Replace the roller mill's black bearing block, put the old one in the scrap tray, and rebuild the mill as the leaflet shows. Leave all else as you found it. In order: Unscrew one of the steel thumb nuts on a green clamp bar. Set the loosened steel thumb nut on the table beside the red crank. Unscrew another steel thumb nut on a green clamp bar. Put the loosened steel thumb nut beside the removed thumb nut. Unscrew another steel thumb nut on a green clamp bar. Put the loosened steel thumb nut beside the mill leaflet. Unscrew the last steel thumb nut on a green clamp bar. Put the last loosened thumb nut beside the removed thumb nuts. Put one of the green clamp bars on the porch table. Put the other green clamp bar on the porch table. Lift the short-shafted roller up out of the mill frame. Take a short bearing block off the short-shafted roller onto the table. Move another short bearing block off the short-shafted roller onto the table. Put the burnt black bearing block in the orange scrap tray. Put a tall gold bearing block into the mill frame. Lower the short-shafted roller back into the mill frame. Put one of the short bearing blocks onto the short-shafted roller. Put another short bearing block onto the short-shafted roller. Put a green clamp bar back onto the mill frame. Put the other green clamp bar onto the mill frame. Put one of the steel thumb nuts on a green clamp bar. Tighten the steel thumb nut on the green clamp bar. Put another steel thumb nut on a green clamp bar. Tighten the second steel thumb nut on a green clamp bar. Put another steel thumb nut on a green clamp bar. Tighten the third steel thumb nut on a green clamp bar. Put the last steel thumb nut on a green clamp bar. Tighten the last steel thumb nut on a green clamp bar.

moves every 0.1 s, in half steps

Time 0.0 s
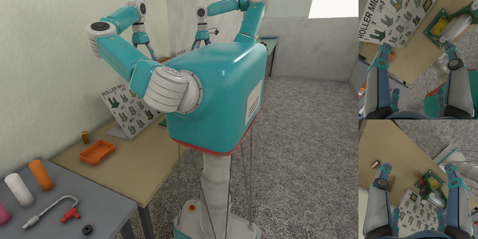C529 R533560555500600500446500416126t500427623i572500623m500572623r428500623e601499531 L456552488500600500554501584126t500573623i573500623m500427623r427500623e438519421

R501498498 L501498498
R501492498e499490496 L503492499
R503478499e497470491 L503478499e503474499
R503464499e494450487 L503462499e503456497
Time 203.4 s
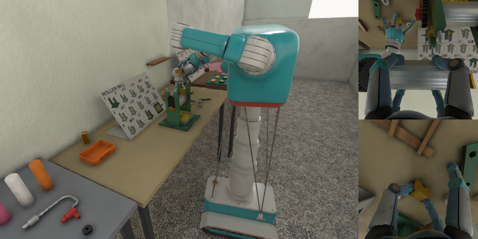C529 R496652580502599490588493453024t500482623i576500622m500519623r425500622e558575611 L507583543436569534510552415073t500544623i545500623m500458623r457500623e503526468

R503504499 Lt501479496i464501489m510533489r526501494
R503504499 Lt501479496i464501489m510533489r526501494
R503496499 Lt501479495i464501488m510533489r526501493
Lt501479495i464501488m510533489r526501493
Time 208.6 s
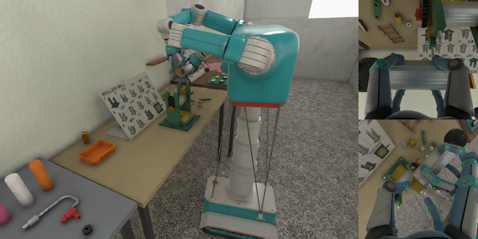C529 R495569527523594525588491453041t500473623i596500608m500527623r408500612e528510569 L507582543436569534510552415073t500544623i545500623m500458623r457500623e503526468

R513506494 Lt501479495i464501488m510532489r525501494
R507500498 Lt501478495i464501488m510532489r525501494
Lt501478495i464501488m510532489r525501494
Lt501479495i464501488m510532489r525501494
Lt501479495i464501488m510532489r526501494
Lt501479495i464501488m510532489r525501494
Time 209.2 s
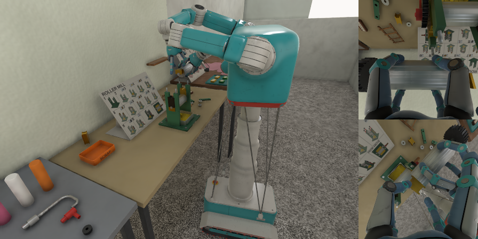C529 R496570526523594524588491453041t500473623i596500608m500527623r408500612e528510570 L507583543436569534510552415073t500544623i545500623m500458623r457500623e503526468

Lt501479495i464501488m510532489r525501494
Lt501479495i464501488m510532489r525501494
Lt501479495i464501488m510532489r526501494
Lt501479495i464501488m510532489r526501493
Lt501479495i464501488m510532489r525501493
R505498497 Lt501479495i464501488m510532489r525501494
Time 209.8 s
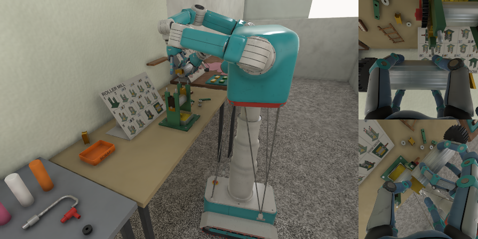C529 R496570526523594524588491453041t500473623i596500608m500527623r408500612e528510570 L507583543436569534510552415073t500544623i545500623m500458623r457500623e503526468

Lt501479495i464501488m510532489r525501494
Lt501479495i464501488m510532489r525501494
R503498499 Lt501479496i464501488m510532489r525501494
Lt501479496i464501488m510532489r525501494
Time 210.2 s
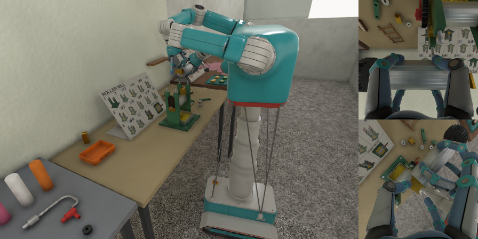C529 R496570526523594524588491453041t500473623i596500608m500527623r408500612e528510570 L507583543436569534510552415073t500544623i545500623m500458623r457500623e503526468

R504504501 Lt501479495i464501488m510532489r525501494
R505514504 Lt501478495i464501488m510532489r525501494
R504518506 Lt501478495i464501488m510532489r525501494
R504520506497500501500 Lt501479495i464501488m510532489r525501494
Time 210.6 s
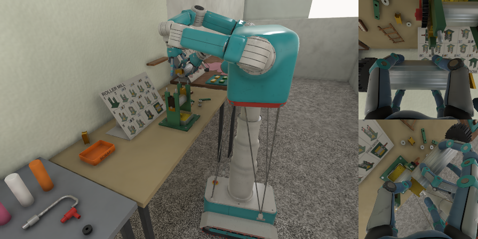C529 R496573527523594524588491453041t500473623i596500608m500527623r408500612e528511571 L507583543436569534510552415073t500544623i545500623m500458623r457500623e503526468

R503518503 Lt501479495i464501488m510532489r525501494
R504516501 Lt501479495i464501488m510532489r525501494
R503514497 Lt501479495i464501488m510532489r525501494
R503514497 Lt501479495i464501488m510532489r525501494
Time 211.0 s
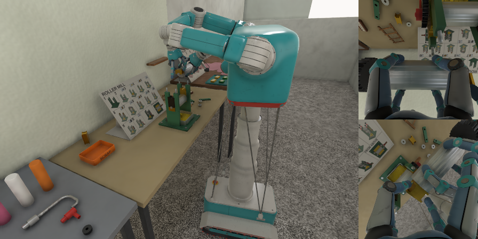C529 R497577528522595523588491453041t500473623i596500608m500527623r408500612e527513572 L507583543436569534510552415073t500544623i545500623m500458623r457500623e503526468

R503508499 Lt501479495i464501488m510532489r525501493
Lt501479495i464501488m510532489r525501493
Rt500502500m500499500 Lt501479495i464501488m510532489r525501494
Rt500510500m500490500 Lt501479495i464501488m510532489r525501494
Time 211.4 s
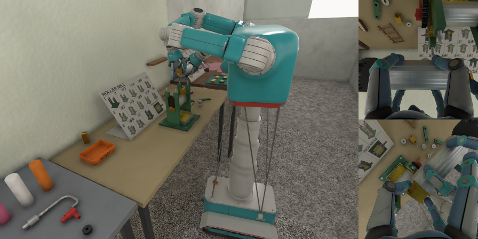C529 R496578528522595523588491453040t500473623i596500608m500527623r408500612e527514572 L507583543436569534510552415073t500544623i545500623m500458623r457500623e503526468

Rt500503499m500496499 Lt501479495i464501488m510532489r525501494
R503498499t500501500m500499500 Lt501479495i464501488m510532489r525501494
Rt500505500m500495500 Lt501479495i464501488m510532489r525501494
Rt500504500m500496500 Lt501479495i464501488m510532489r525501494
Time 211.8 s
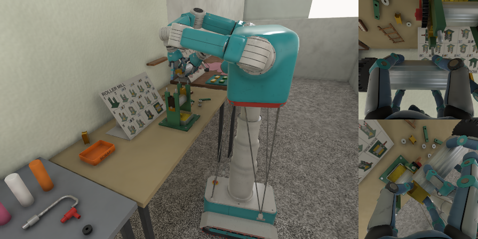C529 R496578528522595523588491453030t500479623i596500608m500522623r408500612e527514572 L507583543436569534510552415073t500544623i545500623m500458623r457500623e503526468

Rt500505500m500495500 Lt501479495i464501488m510532489r525501494
Rt500503499m500497499 Lt501479496i464501488m510532489r525501494
Rt500507497i498500502m500490496r497500498 Lt501479496i464501488m510532489r525501494
Rt500511494i495500504m500484492r501500500 Lt501479496i464501488m510532489r525501494
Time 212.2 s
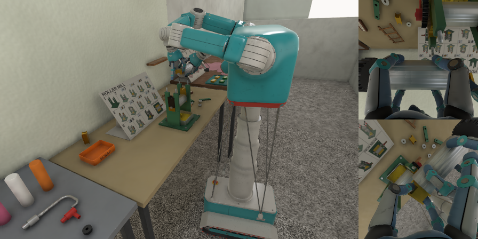C529 R496578528522595523588491453025t500481624i596500609m500520623r407500612e527514572 L507583543436569534510552415073t500544623i545500623m500458623r457500623e503526468

Rt500512494i495500504m500483491r504500503 Lt501478495i464501488m510532489r525501494
Rt500512494i495500504r505500504 Lt501478495i464501488m510532489r525501494
Ri495500504m500483492r505500504 Lt501478495i464501488m510532489r525501494
Ri495500504r506500504 Lt501479495i464501488m510532489r525501494
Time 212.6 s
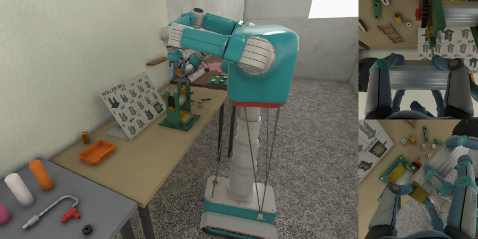C529 R496578528522595523588491453024t500482623i590500613m500519623r411500615e527514572 L507582543436569534510552415073t500544623i545500623m500458623r457500623e503526468

Ri494500504 Lt501479495i464501488m510532489r525501494
Ri494500504r504500503 Lt501478495i464501488m510532489r525501494
R505490497i494500503r505500503 Lt501479495i464501488m510532489r525501494
R505478497i494500503r504500502 Lt501479495i464501488m510532489r525501494
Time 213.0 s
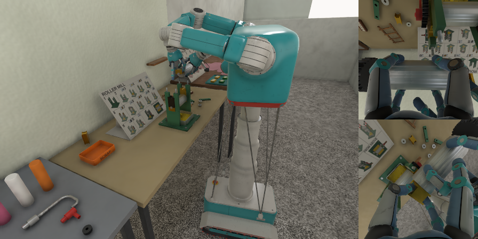C529 R496578528522595523588491453024t500482623i583500618m500519623r417500619e527514572 L507582543436569534510552415073t500544623i545500623m500458623r457500623e503526468

R503470499i494500503r501500500 Lt501479495i464501488m510532489r526501494
R503466499i494500503r501500500 Lt501479495i464501488m510532489r526501494
R503468499r503500501 Lt501479495i464501488m510532489r526501494
R503472499 Lt501479495i464501488m510532489r526501494
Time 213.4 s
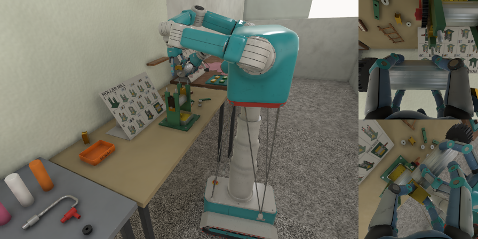C529 R496572528522595523588491453024t500482623i577500621m500519623r420500620e528511572 L507582543436569534510551415073t500544623i545500623m500458623r457500623e503526468

R504482499r504500502 Lt501479495i464501488m510532489r526501494
Lt501479495i464501488m510532489r526501494
Lt501479495i464501488m510532489r526501494
Lt501479495i464501488m510532489r526501494
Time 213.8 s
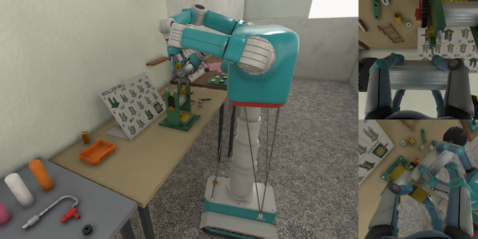C529 R497570528522595523588491453024t500482623i575500622m500519623r424500622e529510572 L507582543436569534510551415073t500544623i545500623m500458623r457500623e503526468

Lt501479495i464501488m510532489r526501494
R491490501 Lt501479495i464501488m510532489r526501494
R477482505499502502500 Lt501479495i464501488m510532489r526501494
R462474526499506504500 Lt501479495i464501488m510532489r526501494
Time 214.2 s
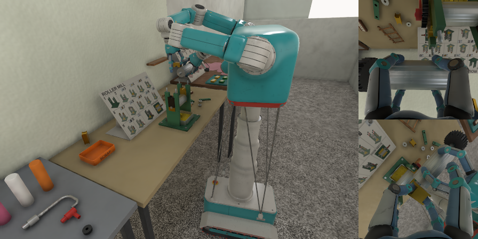C529 R493568529522595522587491452024t500482623i575500622m500519623r424500622e528510571 L507582543436569534510551415073t500544623i545500623m500458623r457500623e503526468

R455468555499508504500 Lt501479495i464501488m510532489r526501494
R469474583499508504500 Lt501479495i464501488m510532489r526501494
R495484599496508505500 Lt501479495i464501488m510532489r526501494
R522494606496508505500 Lt501479496i464501488m510532489r526501494
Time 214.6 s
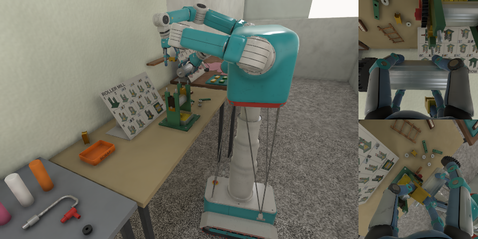C529 R488564548520596519584493447024t500482623i575500622m500519623r424500622e532509580 L507582543436569534510551415073t500544623i545500623m500458623r457500623e503526468

R541498601498508506500 Lt501479496i464501488m510532489r526501494
R548500599499510504500 Lt501479495i464501488m510532489r526501494
R548502599497510503500 Lt501479495i464501488m510532489r526501494
R546510597497508503500 Lt501479495i464501488m510532489r526501494
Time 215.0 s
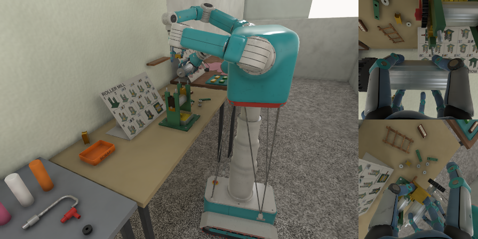C529 R498565570518597516581494441024t500482623i575500622m500519623r424500622e545508600 L507582543436569534510551415073t500544623i545500623m500458623r457500623e503526468

R549516596496508505500e573502572 Lt501479495i464501488m510532489r526501494
R550532586497510503500 Lt501479495i464501488m510532489r526501494
R551550575497510503500 Lt501479495i464501488m510532489r526501494
R547570562497508503500 Lt501479495i464501488m510532489r526501494
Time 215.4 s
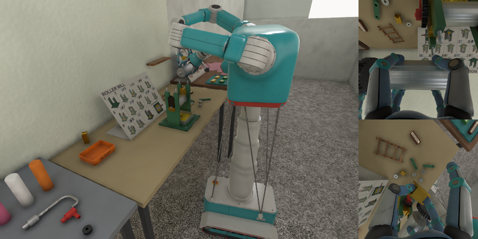C529 R508574587517598512577495436024t500482623i575500622m500519623r424500622e560511615 L508582543436569534510551415073t500544623i545500623m500458623r457500623e503526468

R545580550497508503500 Lt501479495i464501488m510532489r526501494
R545588544497508503500 Lt501479495i464501488m510532489r526501494
R543588541496510505500 Lt501479496i464501488m510532489r526501494
R543588541496510505500 L499488489t501479496i464501488m510532489r526501494
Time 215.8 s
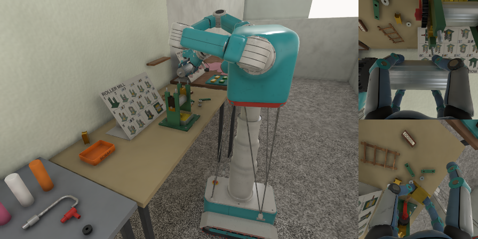C529 R518594597515599509572495431024t500482623i575500622m500519623r424500622e570519623 L507582543436569534510551415073t500544623i545500623m500458623r457500623e503526468

R544588539497508503500 L489484475t501479495i464501488m510532489r526501494
R544588539497508503500e534524517 L475476454t501479495i464501488m510532489r526501494
R542588539497508503500 L461470433t501479495i464501488m510532489r526501494
R545588538497508503500 L452466419t501479495i464501488m510532489r526501494
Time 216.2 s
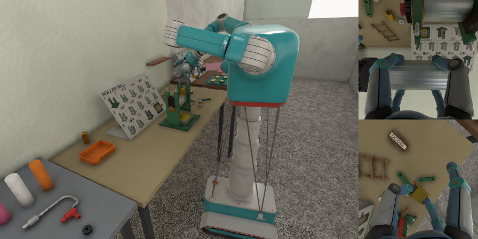C529 R527614606513599506568495427024t500482623i575500622m500519623r424500622e578525627 L500578532436569534510552415073t500544623i545500623m500458623r457500623e497522459

R549588537497510503500 L449466416t501479495i464501488m510532489r526501494
R555586532495510503500 L449464416t501479495i464501488m510532489r526501494
R561584526494510504500 L448464414t501479495i464501488m510532489r526501494
R563580518496508505500 L449468412502496501500t501479496i464501488m510532489r526501494
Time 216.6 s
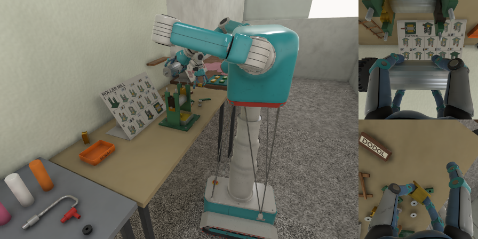C529 R539633613511599502563494423024t500482623i575500622m500519623r424500622e584532629 L488572514436569534510552415073t500544623i545500623m500458623r457500623e490517438

R560576511497508503500 L450472414502490501500t501479496i464501488m510532489r526501494
R542568505497508501500 L447474416500484500500t501479495i464501488m510532489r526501494
R518558502497506501500 L447476416500482500500t501479495i464501488m510532489r526501494
R504546499e480524498 L446476413501482503500t501479495i464501488m510532489r526501494
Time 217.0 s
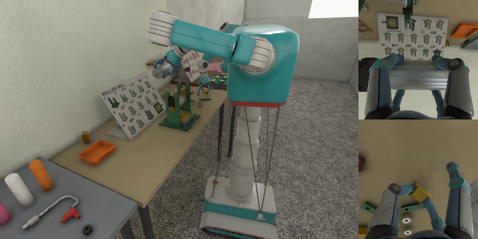C529 R546648614510599500559493420024t500482623i575500622m500519623r424500622e586539630 L476569496432569527519551416073t500544623i545500623m500458623r457500623e488514418

R501530498 L448478414501482503500t501479495i464501488m510532489r526501494
R501516498 L446478413501480503500t501479495i464501488m510532489r526501494
L447480416501480503500t501479495i464501488m510532489r526501494
L448478414503482505500t501479495i464501488m510532489r526501494
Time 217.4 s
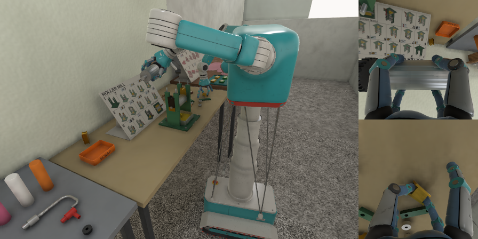C529 R546651614510599500560494420024t500482623i575500622m500519623r424500622e583542630 L463566478428567517530552420073t500544623i545500623m500458623r457500623e491513401

L450478414503482505500t501479496i464501488m510532489r526501494
L454480422503484503500t501479496i464501488m510532489r526501494
L461480437503486503500t501479495i464501488m510532489r526501494
L473484453501490504500t501479495i464501488m510532489r526501494
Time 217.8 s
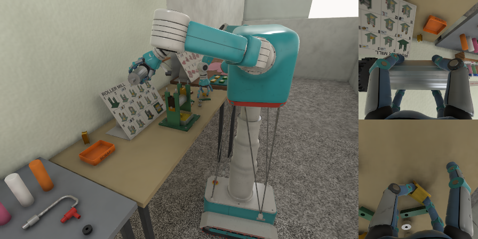C529 R546651614510599500560494420024t500482623i575500622m500519623r424500622e584542630 L453563462425565509537554424073t500544623i545500623m500458623r457500623e496514387

L485488470501494503500t501479495i464501488m510532489r526501494
L495490484502496501500t501479495i464501488m510532489r526501494
Lt501479495i464501488m510532489r526501494
Lt501479495i464501488m510532489r526501494
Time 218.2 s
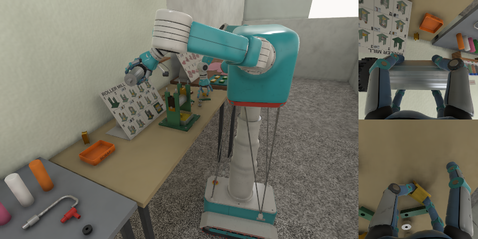C529 R546651614510599500560494420024t500482623i575500622m500519623r424500622e584542630 L451563459424565508538554425073t500544623i545500623m500458623r457500623e497514384

Lt501479495i464501488m510532489r526501494
Lt501479495i464501488m510532489r526501494
R503498499 L504492499t501479495i464501488m510532489r526501494
Lt501479496i464501488m510532489r526501494
Lt501479496i464501488m510532489r526501494
R502498501 Lt501479495i464501488m510532489r526501494
Lt501479495i464501488m510532489r526501494
Lt501479495i464501488m510532489r526501494
Lt501479495i464501488m510532489r526501494
R503500499 Lt501479495i464501488m510532489r526501494
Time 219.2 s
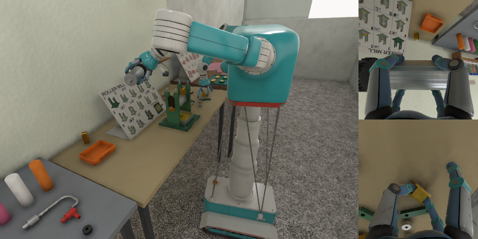C529 R546651614510599500560494420024t500482623i575500622m500519623r424500622e583542630 L451562459424565508538554425073t500544623i545500623m500458623r457500623e497514384

R503502499 Lt501479495i464501488m510532489r526501494
R502504501 Lt501479495i464501488m510532489r526501494
R502504501 Lt501479495i464501488m510532489r526501494
R502504501 Lt501479495i464501488m510532489r526501494
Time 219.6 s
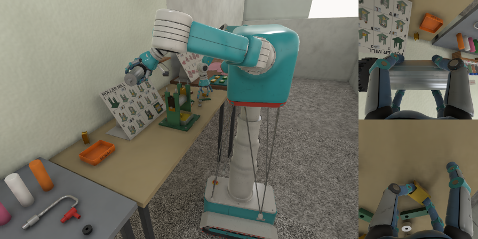C529 R546652614510599500560494420023t500482623i575500622m500519623r424500622e583542630 L451562459424565508538554425073t500544623i545500623m500458623r457500623e497514384

R504496501 Lt501479496i464501488m510532489r526501494
Lt501479496i464501488m510532489r526501494
Lt501479495i464501488m510532489r526501494
Lt501479495i464501488m510532489r526501494
